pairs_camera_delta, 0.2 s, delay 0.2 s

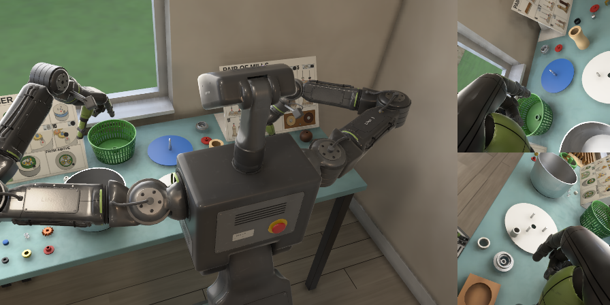R 98 -18 1338, -2 81 59, -97 12 -20, 40, tips 15 9 124, 15 85 125, 6 44 74, -10 40 66, -21 39 59. L -362 -79 1109, -14 70 70, -52 55 -65, 72, tips 15 12 123, 16 -105 124, 6 -44 74, -10 -40 66, -21 -39 60. Base. Camera 1079, 6 -74 -67

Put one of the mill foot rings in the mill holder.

R: position x=-65 y=+80 z=+43 rotation rx=-4.0 ry=-18.0 rz=-19.5 grip=+6 thumb thumb_x=+0 thumb_y=-4 thumb_z=+0 index index_x=+0 index_y=+3 index_z=+0 middle middle_x=+0 middle_y=+0 middle_z=+0 ring ring_x=+0 ring_y=+0 ring_z=+0 little little_x=+0 little_y=+0 little_z=+0 | L: position x=+0 y=+0 z=+0 rotation rx=+0.0 ry=+0.1 rz=+0.0 grip=-1 thumb thumb_x=+0 thumb_y=+0 thumb_z=+0 index index_x=+0 index_y=+0 index_z=+0 middle middle_x=+0 middle_y=+0 middle_z=+1 ring ring_x=+0 ring_y=+0 ring_z=+1 little little_x=+0 little_y=+0 little_z=+0 | base forward=+0 left=+0 turn_left=+0.0
